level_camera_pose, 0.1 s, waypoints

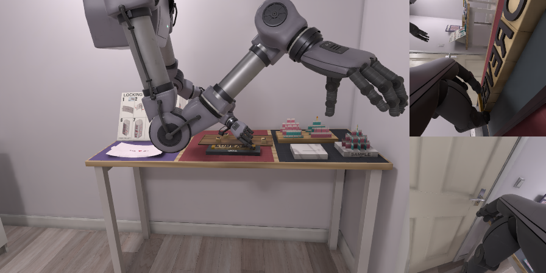R 277 107 479, 32 95 -2, 62 -23 -75, 96, tips 15 -12 123, 26 105 124, 5 106 125, -16 106 122, -40 102 103. L 204 427 1208, 74 65 -18, 10 15 98, 17, tips 15 -23 124, 22 -65 125, 5 -45 63, -12 -43 56, -28 -40 51. Base. Camera 462, -2 29 96, 100 6 0
R569527370532595498562477425096t500500500i500500500m500500500r500500500l500500500 L551607552574565482510515598017t500500500i500500500m500500500r500500500l500500500 B500500500

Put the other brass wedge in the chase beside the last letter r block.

L551607552574565482510515598002t504483496i499516495m500501500r500501500l501501502
